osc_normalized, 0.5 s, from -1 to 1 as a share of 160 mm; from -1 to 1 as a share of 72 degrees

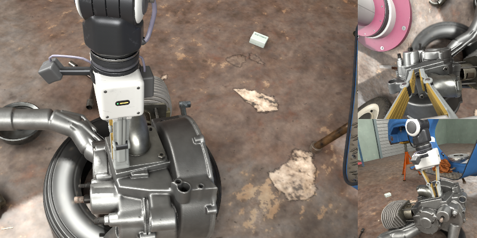R 348 -247 340, -20 -2 -98, 95 22 -20, 13. Camera 24 -275 871, 60 -11 -79, -4 -99 10

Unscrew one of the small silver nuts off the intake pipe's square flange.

[-0.021, -0.023, 0.001, 0.132, 0.011, 0.622, 0.90]
